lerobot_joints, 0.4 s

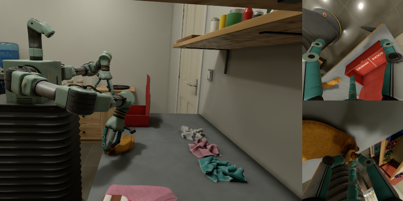R joints 83 37 -95 101 -134 131 -20, 417 -236 29, -32 -26 -91, -72 -56 41, 1, tips 0 -15 147, 5 2 149, -5 2 149. L joints 88 70 -63 131 -128 140 84, 338 331 199, 0 0 -100, 26 97 0, 142, tips 0 82 147, 71 -41 147, -71 -41 147. Torso joints 306. Base. Camera 526 -1142 443, 9 98 -20, 100 -9 4
{"right_j1.pos": 82.5, "right_j2.pos": 37.1, "right_j3.pos": -94.7, "right_j4.pos": 101.3, "right_j5.pos": -134.4, "right_j6.pos": 130.7, "right_j7.pos": -19.9, "right_grip.pos": 1, "right_thumb_x.pos": 0.0, "right_thumb_y.pos": -14.7, "right_thumb_z.pos": 147.1, "right_index_x.pos": 5.3, "right_index_y.pos": 2.0, "right_index_z.pos": 149.0, "right_middle_x.pos": -5.2, "right_middle_y.pos": 2.5, "right_middle_z.pos": 149.1, "left_j1.pos": 87.9, "left_j2.pos": 69.7, "left_j3.pos": -63.2, "left_j4.pos": 130.8, "left_j5.pos": -128.0, "left_j6.pos": 140.3, "left_j7.pos": 84.5, "left_grip.pos": 100, "left_thumb_x.pos": 0.0, "left_thumb_y.pos": 82.0, "left_thumb_z.pos": 146.6, "left_index_x.pos": 71.1, "left_index_y.pos": -41.0, "left_index_z.pos": 146.5, "left_middle_x.pos": -71.1, "left_middle_y.pos": -41.0, "left_middle_z.pos": 146.5, "t1.pos": 305.9, "forward.pos": 0.0, "left.pos": 0.0, "turn_left.pos": 0.0}

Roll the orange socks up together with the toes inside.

{"right_j1.pos": 85.9, "right_j2.pos": 29.4, "right_j3.pos": -102.9, "right_j4.pos": 90.2, "right_j5.pos": -131.9, "right_j6.pos": 136.8, "right_j7.pos": -27.5, "right_grip.pos": 3, "right_thumb_x.pos": 0.0, "right_thumb_y.pos": -4.7, "right_thumb_z.pos": 142.6, "right_index_x.pos": -11.5, "right_index_y.pos": -6.8, "right_index_z.pos": 138.3, "right_middle_x.pos": 11.7, "right_middle_y.pos": -6.5, "right_middle_z.pos": 138.2, "left_j1.pos": 87.9, "left_j2.pos": 69.7, "left_j3.pos": -63.2, "left_j4.pos": 130.8, "left_j5.pos": -128.0, "left_j6.pos": 140.2, "left_j7.pos": 84.5, "left_grip.pos": 100, "left_thumb_x.pos": 0.0, "left_thumb_y.pos": 82.0, "left_thumb_z.pos": 146.6, "left_index_x.pos": 71.1, "left_index_y.pos": -41.0, "left_index_z.pos": 146.5, "left_middle_x.pos": -71.1, "left_middle_y.pos": -41.0, "left_middle_z.pos": 146.5, "t1.pos": 305.9, "forward.pos": 0.0, "left.pos": 0.0, "turn_left.pos": 0.0}
